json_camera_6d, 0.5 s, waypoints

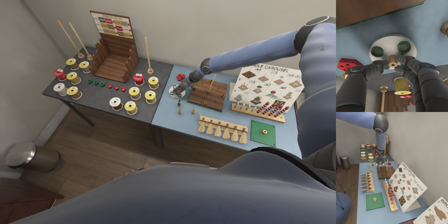R 79 -179 1119, -40 20 90, -60 68 -42, 15, tips 0 -18 174, 15 20 177, -15 18 176. Base. Camera 931, 0 -48 -88
{"arm": {"position": [0.079, -0.179, 1.119], "rotation": [0.696, 0.701, 0.153, -0.598, 0.685, -0.417], "gripper": 0.015, "thumb": [0.000, -0.018, 0.174], "index": [0.015, 0.020, 0.177], "middle": [-0.015, 0.018, 0.176]}, "base": [0.000, 0.000, 0.000]}

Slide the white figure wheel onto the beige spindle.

{"arm": {"position": [0.079, -0.187, 1.103], "rotation": [0.698, 0.699, 0.155, -0.596, 0.688, -0.414], "gripper": 0.000, "thumb": [0.000, -0.014, 0.174], "index": [0.015, 0.015, 0.176], "middle": [-0.015, 0.015, 0.176]}, "base": [0.000, 0.000, 0.000]}
